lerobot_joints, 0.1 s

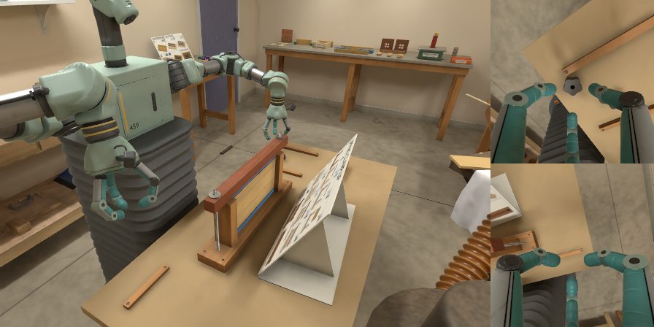R joints 125 67 -103 131 -122 112 -21, 404 -328 271, 29 -8 -95, -67 -73 -14, 40, tips 0 -28 132, 24 13 133, -24 14 133. L joints 115 95 -124 108 -125 97 -15, 320 542 71, 1 0 -100, 100 0 1, 58, tips 0 37 147, 32 -18 147, -32 -18 147. Torso joints 384. Base. Camera 837 -619 651, -44 75 -50, 86 50 0
{"right_j1.pos": 124.7, "right_j2.pos": 67.2, "right_j3.pos": -103.4, "right_j4.pos": 130.6, "right_j5.pos": -121.7, "right_j6.pos": 112.3, "right_j7.pos": -21.0, "right_grip.pos": 28, "right_thumb_x.pos": 0.0, "right_thumb_y.pos": -27.9, "right_thumb_z.pos": 132.3, "right_index_x.pos": 24.2, "right_index_y.pos": 13.5, "right_index_z.pos": 133.0, "right_middle_x.pos": -24.3, "right_middle_y.pos": 13.7, "right_middle_z.pos": 133.1, "left_j1.pos": 114.5, "left_j2.pos": 94.6, "left_j3.pos": -123.9, "left_j4.pos": 108.5, "left_j5.pos": -124.7, "left_j6.pos": 97.5, "left_j7.pos": -14.9, "left_grip.pos": 41, "left_thumb_x.pos": 0.0, "left_thumb_y.pos": 37.2, "left_thumb_z.pos": 146.8, "left_index_x.pos": 31.6, "left_index_y.pos": -18.0, "left_index_z.pos": 146.6, "left_middle_x.pos": -32.1, "left_middle_y.pos": -18.4, "left_middle_z.pos": 147.0, "t1.pos": 384.3, "forward.pos": 0.0, "left.pos": 0.0, "turn_left.pos": 0.0}

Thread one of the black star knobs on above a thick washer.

{"right_j1.pos": 126.8, "right_j2.pos": 71.5, "right_j3.pos": -105.4, "right_j4.pos": 131.2, "right_j5.pos": -124.6, "right_j6.pos": 115.2, "right_j7.pos": -25.8, "right_grip.pos": 28, "right_thumb_x.pos": 0.0, "right_thumb_y.pos": -28.4, "right_thumb_z.pos": 132.2, "right_index_x.pos": 24.3, "right_index_y.pos": 13.6, "right_index_z.pos": 132.9, "right_middle_x.pos": -24.9, "right_middle_y.pos": 14.0, "right_middle_z.pos": 132.9, "left_j1.pos": 113.6, "left_j2.pos": 94.3, "left_j3.pos": -125.0, "left_j4.pos": 107.8, "left_j5.pos": -124.0, "left_j6.pos": 94.9, "left_j7.pos": -13.8, "left_grip.pos": 40, "left_thumb_x.pos": 0.0, "left_thumb_y.pos": 37.3, "left_thumb_z.pos": 146.8, "left_index_x.pos": 31.7, "left_index_y.pos": -18.5, "left_index_z.pos": 147.2, "left_middle_x.pos": -31.8, "left_middle_y.pos": -18.5, "left_middle_z.pos": 147.0, "t1.pos": 384.3, "forward.pos": 0.0, "left.pos": -0.2, "turn_left.pos": 0.0}
